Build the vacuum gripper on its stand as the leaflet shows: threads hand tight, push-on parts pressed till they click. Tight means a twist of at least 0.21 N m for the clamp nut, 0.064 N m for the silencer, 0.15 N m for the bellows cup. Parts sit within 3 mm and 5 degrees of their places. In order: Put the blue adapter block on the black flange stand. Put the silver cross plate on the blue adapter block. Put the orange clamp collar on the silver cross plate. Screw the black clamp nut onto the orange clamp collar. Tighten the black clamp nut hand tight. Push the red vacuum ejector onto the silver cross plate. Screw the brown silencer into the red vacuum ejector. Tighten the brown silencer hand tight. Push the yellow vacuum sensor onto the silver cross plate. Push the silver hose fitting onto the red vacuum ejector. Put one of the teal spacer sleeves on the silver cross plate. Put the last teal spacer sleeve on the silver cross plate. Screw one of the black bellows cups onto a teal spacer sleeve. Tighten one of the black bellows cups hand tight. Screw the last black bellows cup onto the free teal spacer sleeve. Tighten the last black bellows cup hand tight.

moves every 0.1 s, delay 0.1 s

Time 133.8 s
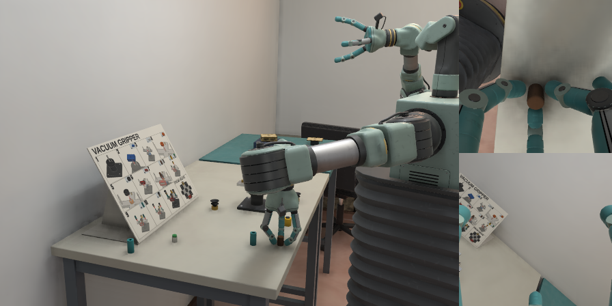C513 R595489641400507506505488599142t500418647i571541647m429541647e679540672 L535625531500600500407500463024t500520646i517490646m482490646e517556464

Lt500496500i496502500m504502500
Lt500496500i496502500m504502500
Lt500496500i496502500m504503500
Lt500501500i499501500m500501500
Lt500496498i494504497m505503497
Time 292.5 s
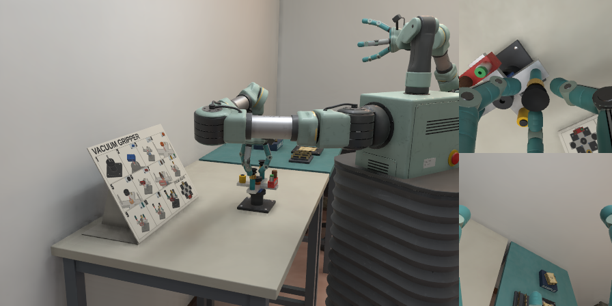C513 R624489665409507541540488591142t500418647i571541647m429541647e713540665 L518592592500600500466500406037t500527646i523487646m477487646e488545530

L500498499500469500500
Re499501501 L500498499500473500500e500517506
L501499499
L501499499500491500500
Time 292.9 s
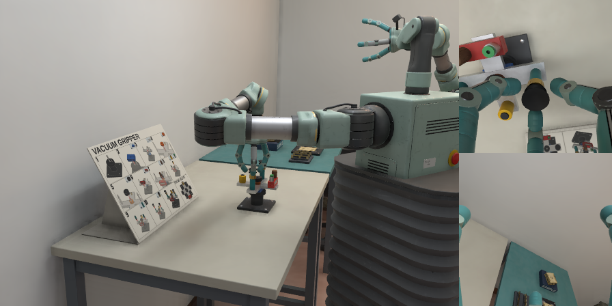C513 R624489665409507541540488591142t500418647i571541647m429541647e713540665 L518592592500600500506500400037t500527646i523487646m477487646e488548530

hold
hold
hold
Lt500498500i499501500m502501500
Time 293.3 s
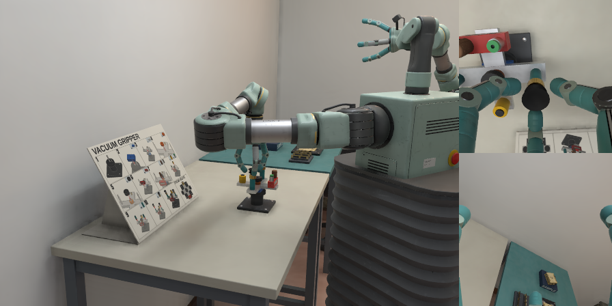C513 R624489665409507541540488591142t500418647i571541647m429541647e713540665 L518592592500600500511500401037t500527646i523487646m477487646e488549531

Lt500496500i496502500m504502500
hold
Lt500496500i496502500m504502500
Lt500496500i496502500m504503500
Lt500496500i496502500m504503500
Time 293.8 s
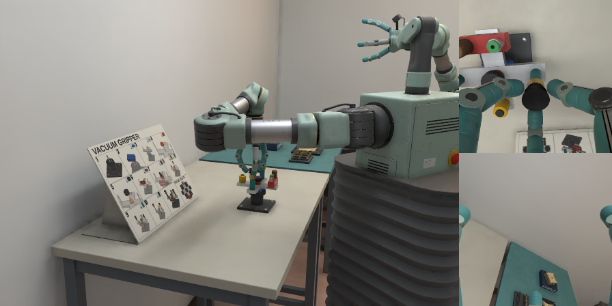C513 R624489665409507541540488591142t500418647i571541647m429541647e713540665 L518592592500600500511500401029t500522646i519489646m481489646e488549531

Lt500499499i499501499m501501499
Lt500494497i493505496m508504496
Lt500490495i487508492m514508492
Lt500487494i484509491m516509491
Lt500488495i485509492m515509492
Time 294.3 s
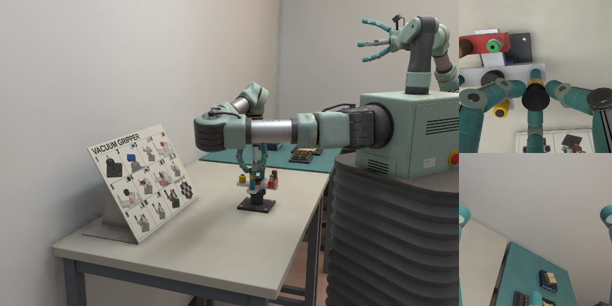C513 R624489665409507541540488591142t500418647i571541647m429541647e713540665 L518592592500600500511500401025t500521646i517490646m483490646e488549531

L501499499
L501500499500502500500
L501500499500519500500
L500500499500542500500
L500500499500561500500
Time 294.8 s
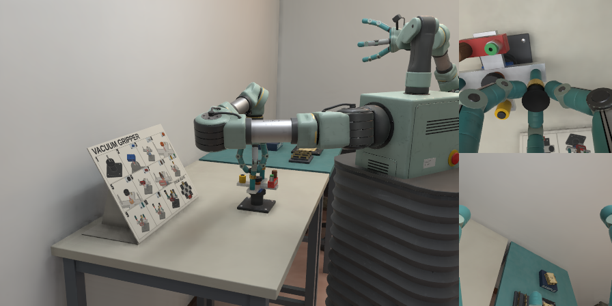C513 R624489665409507541540488591142t500418647i571541647m429541647e713540665 L518592592500600500501500400024t500520646i517490645m483490646e488549531

L500500499500570500500
L500500499500573500500
L500500499500574500500
L500500499500574500500
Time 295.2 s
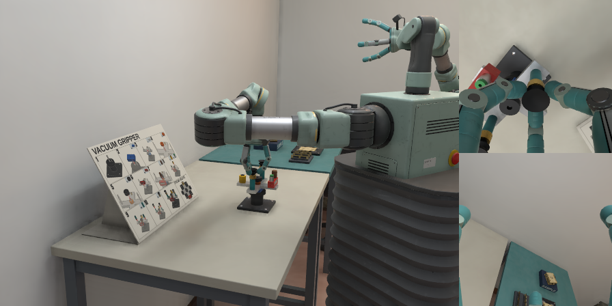C513 R624489665409507541540488591142t500418647i571541647m429541647e713540665 L518592592500600500431500428024t500520646i517490645m483490646e488545530

L500500499500574500500
L500500499500573499500
L500500499500573499500
L500500499500574499500
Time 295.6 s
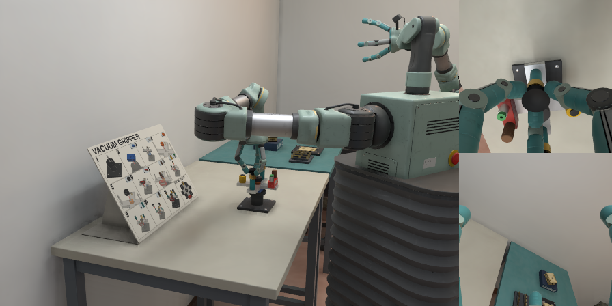C513 R624489665409507541540488591142t500418647i571541647m429541647e713540665 L518592592500600500400500503024t500520646i517490645m483490646e488542529

L500500499501574500500
L500500499501574500500
L500500499500574500500
L500500499500574500500
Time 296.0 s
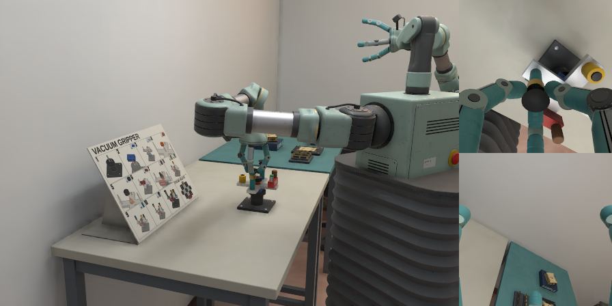C513 R624489665409507541540488591142t500418647i571541647m429541647e713540665 L518593592500600500435500576023t500520646i517490645m483490646e488539529

L500500500500574500500
L500500499500574500500e501488500
L500500499500574500500
L501500499500574500500
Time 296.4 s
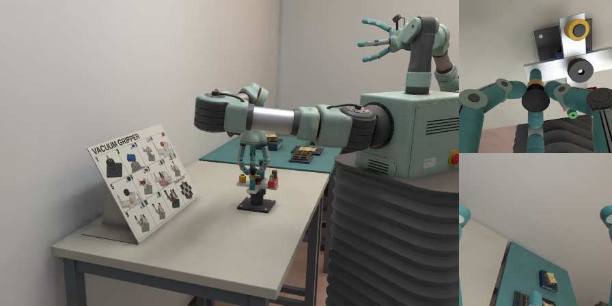C513 R624489665409507541540488591142t500418647i571541647m429541647e713540665 L518593592500600500514500599023t500520646i517490645m483490646e488536529

L501500499500574500500
L501500499500574500500
L500500499500574499500
L500500499500574499500
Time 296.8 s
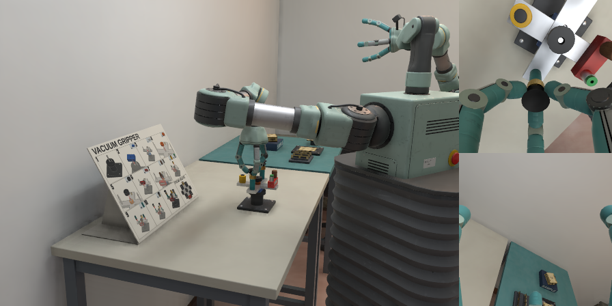C513 R624489665409507541540488591142t500418647i571541647m429541647e713540665 L518593592500600500583500556023t500520646i517490645m483490646e489533528

L500500499500574500500
L501500499500574500500
L501500499500574500500i486509493m516507492
L500500499500574500500e502490502
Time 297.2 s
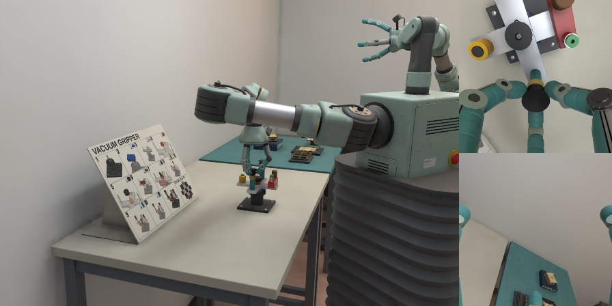C513 R624489665409507541540488591142t500418647i571541647m429541647e713540665 L518593592500600500597500476023t500520646i517490645m483490646e489530528

L500500499500573500500
L500500499500564500500
L500500499500552500500
L500500499500543500500
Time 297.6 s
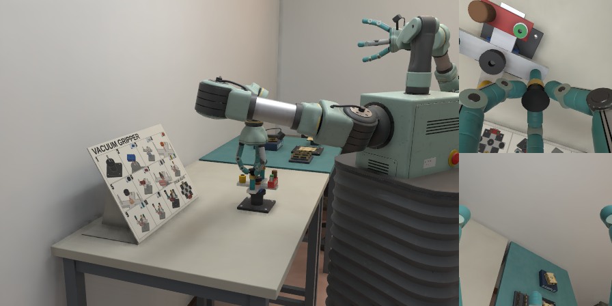C513 R624489665409507541540488591142t500418647i571541647m429541647e713540665 L518593592500600500546500411024t500520646i517490646m483490646e490527528

L500500499500537500500e503487503
L500500499500528500500e504483503
hold
L500500499500507500500
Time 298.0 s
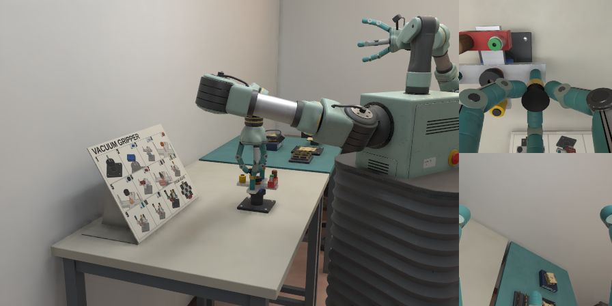C513 R624489665409507541540488591142t500418647i571541647m429541647e713540665 L518593592500600500514500401024t500520646i517490646m484490646e490524528

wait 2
Lm515509492
Lt500492497i490505496m510506496
Lt500498499i498501499m502501499
Lt500501500i501500500m499499500
Lt500502500i502499500m498499500
Lt500503500i503498500m497498500
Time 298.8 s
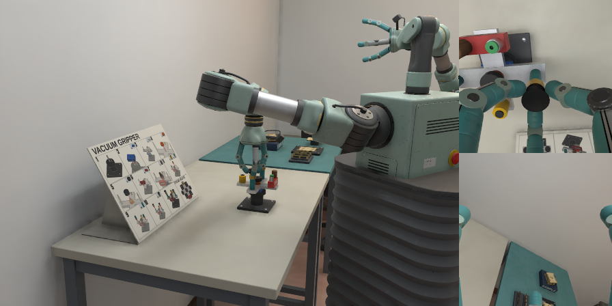C513 R624489665409507541540488591142t500418647i571541647m429541647e713540665 L518593592500600500510500401026t500521646i518490646m482489646e491522528

Li502499500
hold
Lt500502500i501499500m498499500
L501498499500493500500i502499500m498499500
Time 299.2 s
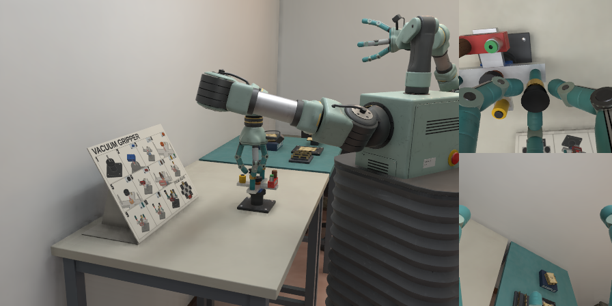C513 R624489665409507541540488591142t500418647i571541647m429541647e713540665 L518593592500600500511500401032t500524646i521488646m480487646e491522528

L501498499500472500500t500502501
L501498499500450500500
L501499499500435500500i501499501m499500501
L500499499500429500500
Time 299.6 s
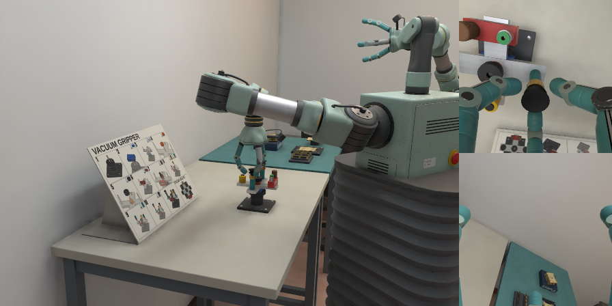C513 R624489665409507541540488591142t500418647i571541647m429541647e713540665 L518593592500600500543500410036t500526647i523487646m478487646e491523528

L500499499500427500500e499505501
L500498499500426500500
L501498499500426501500
L501498499500426501500
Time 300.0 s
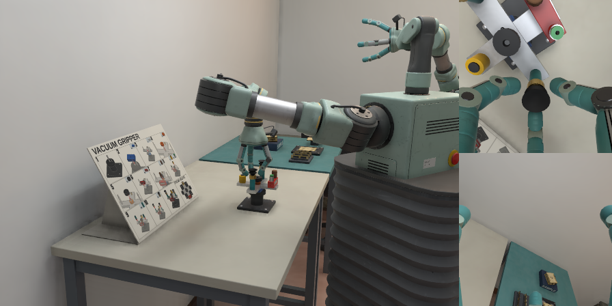C513 R624489665409507541540488591142t500418647i571541647m429541647e713540665 L518593592500600500598500481037t500526647i523487647m477487647e490526528

L501499499500426501500
L500499499500426500500
L500499499501426500500
L500499499500427500500
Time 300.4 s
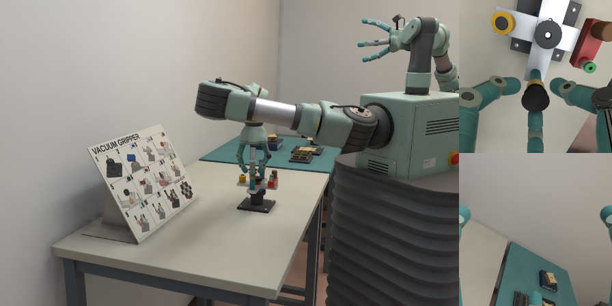C513 R624489665409507541540488591142t500418647i571541647m429541647e713540665 L518593592500600500586500551037t500526647i523487647m477487647e490528528

L501498499500427501500e499505503
L501498499500427500500
L501499499500426501500
L501499499500426500500
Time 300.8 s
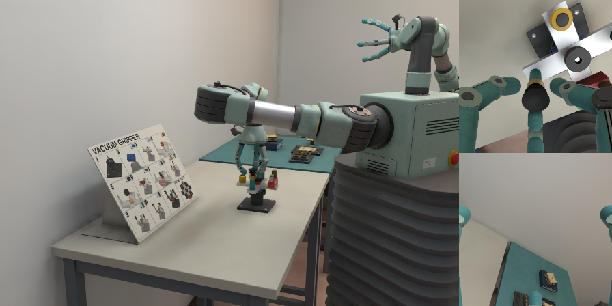C513 R624489665409507541540488591142t500418647i571541647m429541647e713540665 L518592592500600500520500598037t500526647i523487647m477487647e489530528

L501499499500426500500
L500499499500426500500
L500499499500426500500
L500499499500426501500e499506502
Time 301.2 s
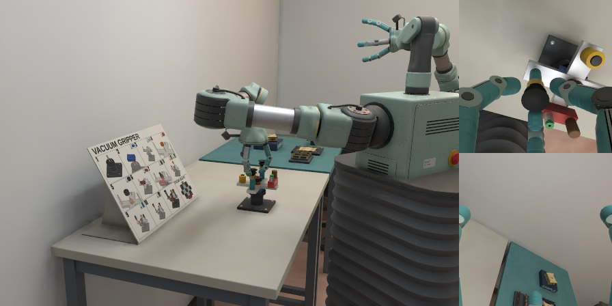C513 R624489665409507541540488591142t500418647i571541647m429541647e713540665 L518592592500600500440500580037t500526647i523487647m477487647e489534528

L501499499500426500500
L501499499500427501500
L501499499500427500500
L501499499500427500500
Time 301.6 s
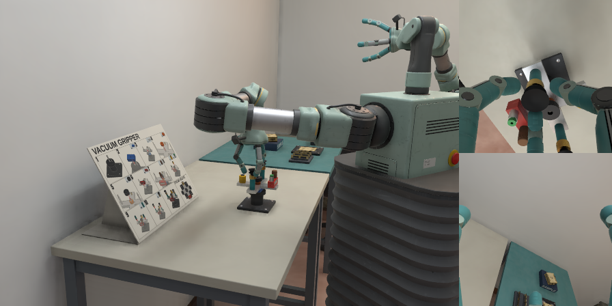C513 R624489665409507541540488591142t500418647i571541647m429541647e713540665 L518593592500600500400500499037t500526647i523487647m477487647e488537528

L500499499500426500500
L500499499500426500500
L500499499500426500500e500509504
L501499499500431500500
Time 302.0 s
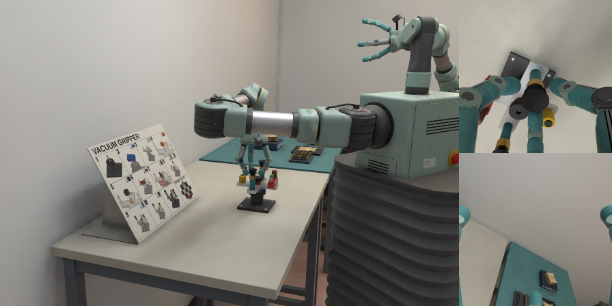C513 R624489665409507541540488591142t500418647i571541647m429541647e713540665 L518593592500600500434500425037t500526647i523487647m477487647e488541529

L501499499500446500500
L501499499500461500500
L501499499500472500500
L501499499500476500500
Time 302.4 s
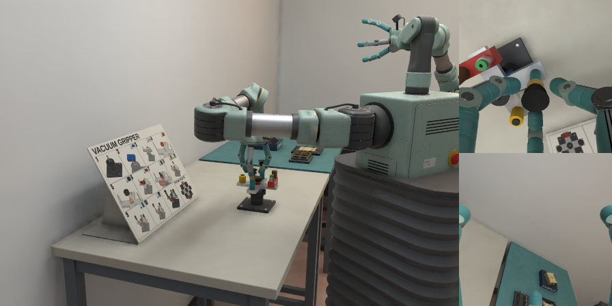C513 R624489665409507541540488591142t500418647i571541647m429541647e713540665 L518593592500600500481500402037t500526647i523487647m477487647e488543529

L500499499500477500500
Re498501501 L500498500500478500500e500518506
L500499499500483500500e501522507
L501499499500490500500
